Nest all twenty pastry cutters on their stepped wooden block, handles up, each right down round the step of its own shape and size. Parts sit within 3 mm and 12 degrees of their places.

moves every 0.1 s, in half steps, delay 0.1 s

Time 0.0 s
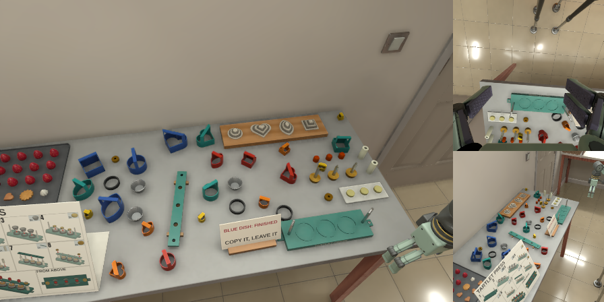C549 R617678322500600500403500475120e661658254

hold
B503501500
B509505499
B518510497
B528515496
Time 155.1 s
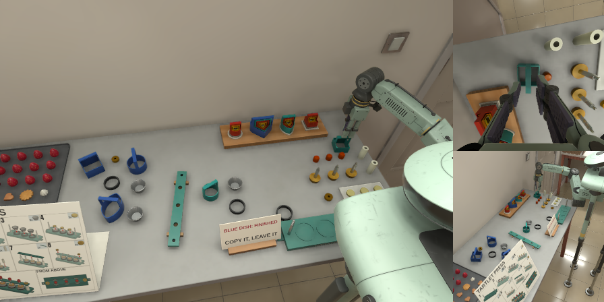C549 R626716465500600500499500400023e675672391

R500528500
R500522500
R500512500500500500488
R500506500500502500500
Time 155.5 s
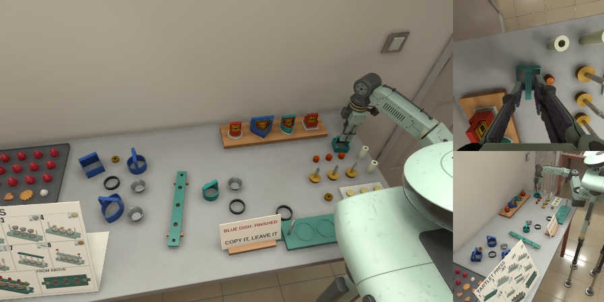C549 R626721465500600500500500400019e675674391

R500502500500504500500
R500500500500504500500
hold
R500500500500500500497
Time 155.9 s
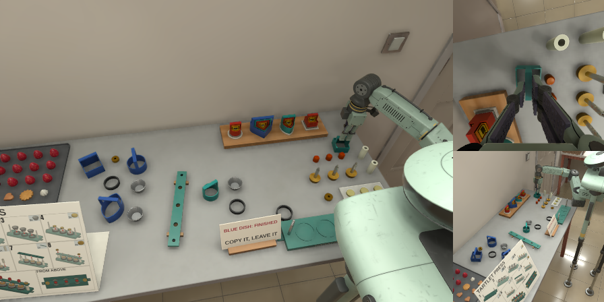C549 R626721465500600500498500400012e675675391

hold
R500498500
R500484500e496486498
R500466500e492476500
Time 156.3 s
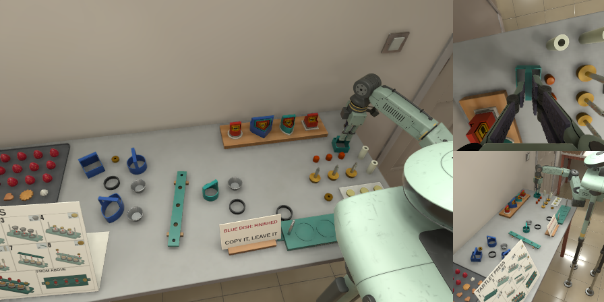C549 R626720465500600500498500400012e675674391

R498442504e486466504
R492424508
R477412523500494500500
R461412539500488500500
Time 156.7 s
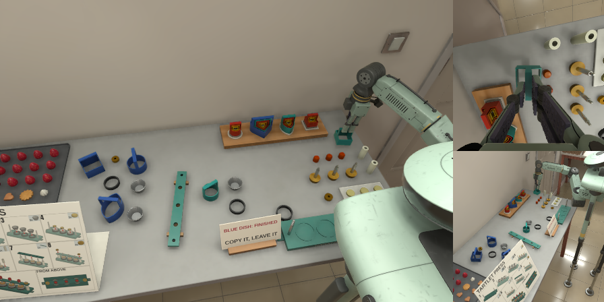C549 R624705467500600500500500400012e671667393

R442432560500486500500e430466562
R429456574500486500500e418474571
R425480577500486498500e411488573
R423492577502488500500e410498571
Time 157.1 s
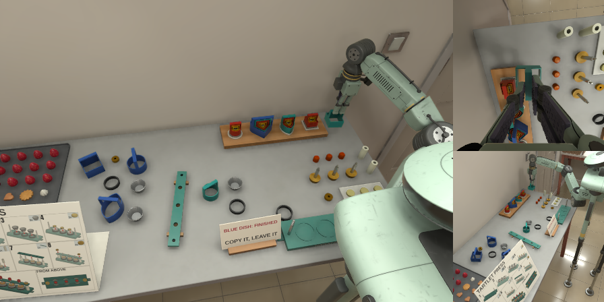C549 R611694481500600499510499400012e654661407

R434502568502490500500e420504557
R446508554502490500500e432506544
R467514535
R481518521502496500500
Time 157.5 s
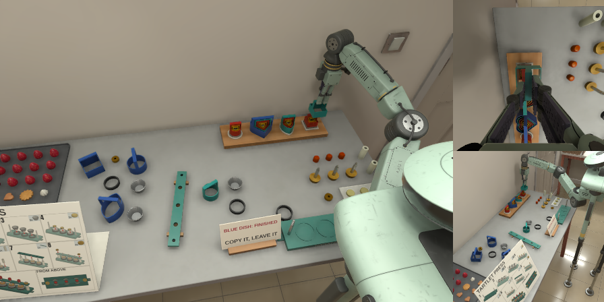C549 R599695492500600499516499401012e639662417

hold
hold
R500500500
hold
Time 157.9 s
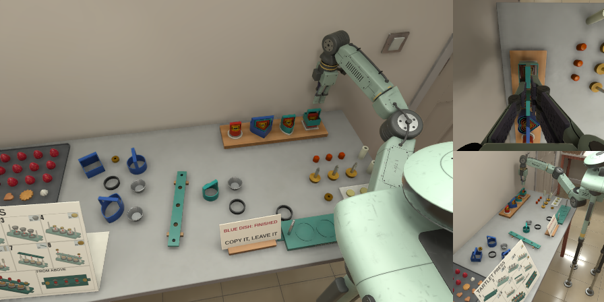C549 R598697493499600500517500401008e639663418

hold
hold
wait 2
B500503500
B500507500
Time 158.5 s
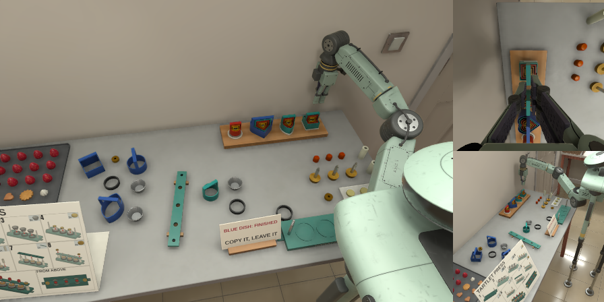C549 R598697493499600500517500401008e639663417

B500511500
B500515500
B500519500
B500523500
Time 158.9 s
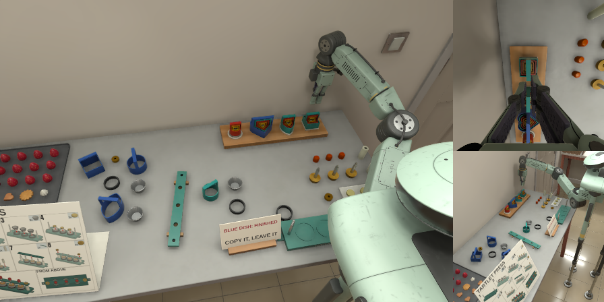C549 R593697492499600500517500401008e633663416

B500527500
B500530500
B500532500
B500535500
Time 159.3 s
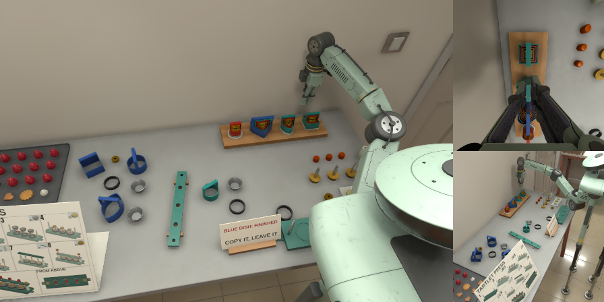C549 R582697490499600500517500401008e621663414

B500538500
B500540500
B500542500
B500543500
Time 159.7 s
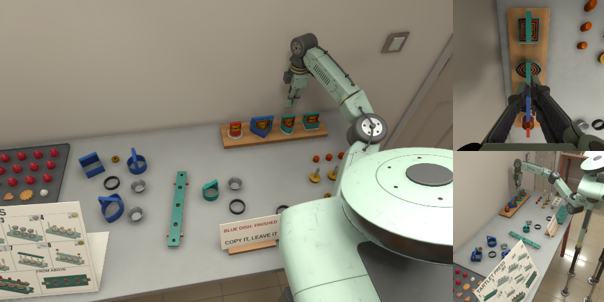C549 R566697488499600500517500401008e605663412

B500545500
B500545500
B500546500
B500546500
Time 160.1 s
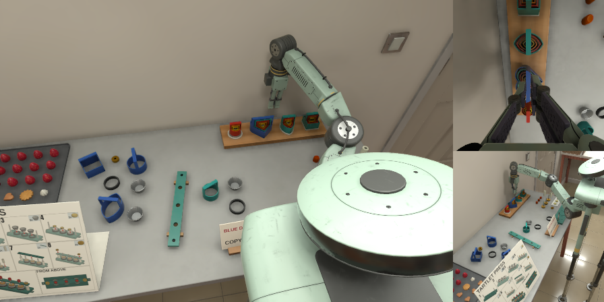C549 R547697484499600500517500401008e586663408

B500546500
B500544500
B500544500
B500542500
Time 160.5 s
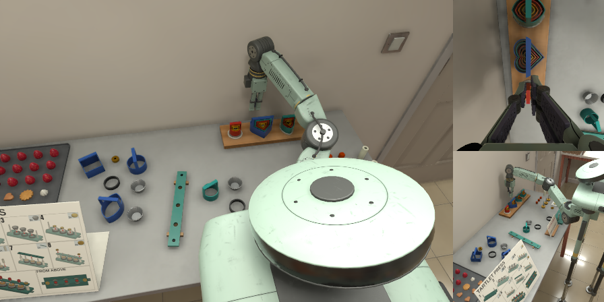C549 R528697481499600500517500401008e567663405

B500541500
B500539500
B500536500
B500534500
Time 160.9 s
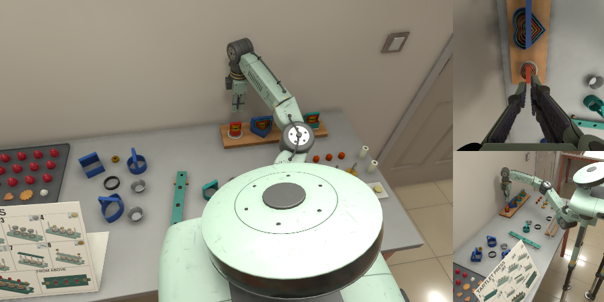C549 R512697478500600500517500401008e551663402

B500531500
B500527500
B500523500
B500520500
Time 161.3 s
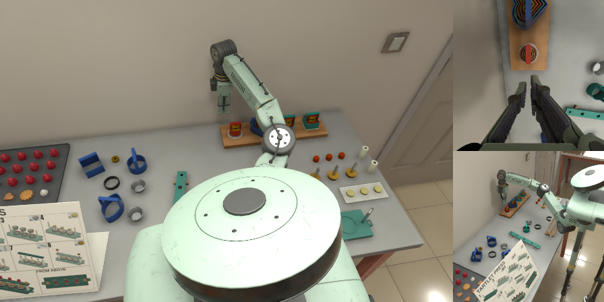C549 R499697476500600500517500401008e539663400

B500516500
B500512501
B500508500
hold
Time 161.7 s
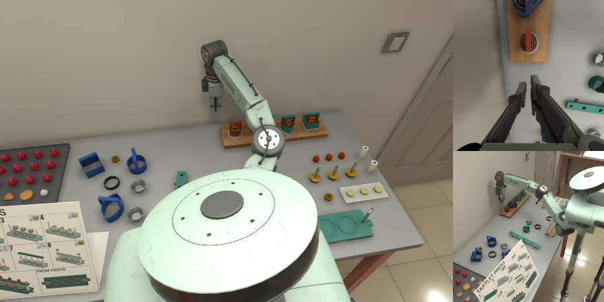C549 R493697475500600500517500401008e534663399

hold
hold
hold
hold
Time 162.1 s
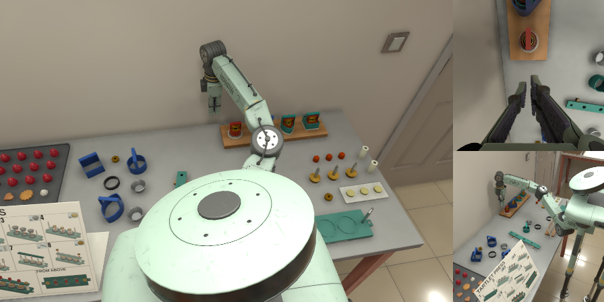C549 R493697475499600500517500401008e534663399

R499502484500498500522
R499506466500494500500
R500512442500490500500
R499516422500486500500e563502462
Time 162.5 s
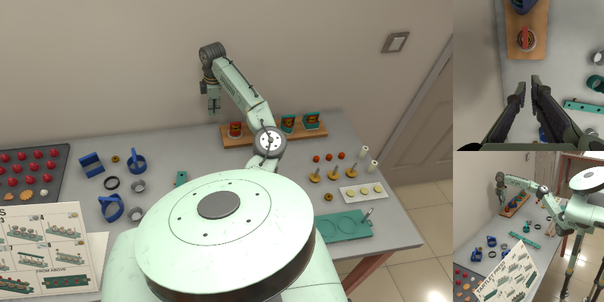C549 R493698470500600500520500402017e540664396

R497518400500482500500e574504451
R496520388498480500500e572504446
R496522384498478500500e564508448
R496522384498478500500e560510448
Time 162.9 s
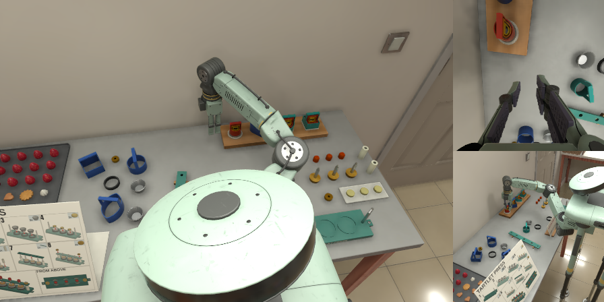C549 R492702449500600501532501405030e555665385

R496522384498478502500e554516452
R496522386496478500500e548514454
R496522388496478500500e542514455
R496522392496480500500e537516459
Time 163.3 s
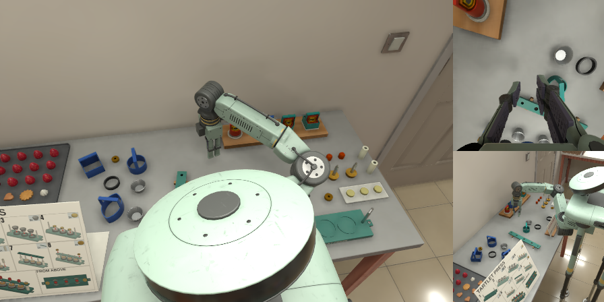C549 R492707425500600501547501412030e566667375

R497524408498484500500e529516467
R497526426498486500500e523518475
R498524454498490500500e517516485
R499520474496492502500e508512492
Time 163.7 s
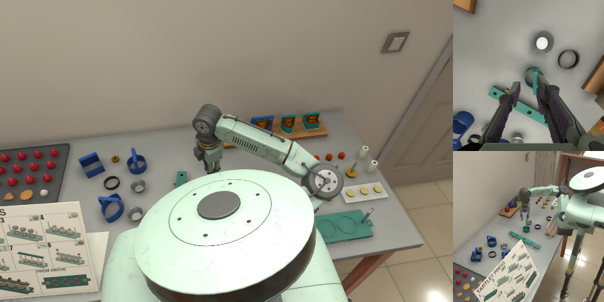C549 R491711408500600501557501418030e571671369

R498512488e504508498
hold
R500500500
hold
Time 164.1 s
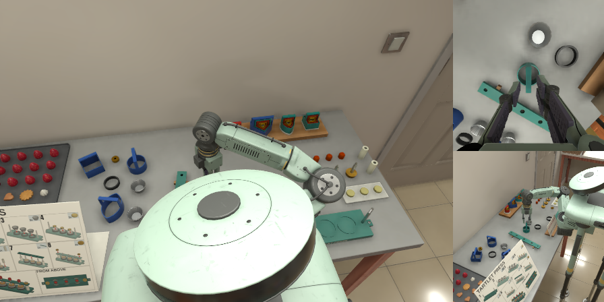C549 R491714405500600500559500419030e571672369

hold
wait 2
R502500500
hold
hold
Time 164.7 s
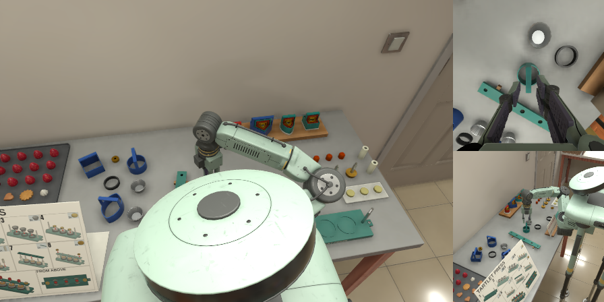C549 R491714405500600500559500419030e572672369

hold
R500514500500500498492
R500526500500502498500
R500532500
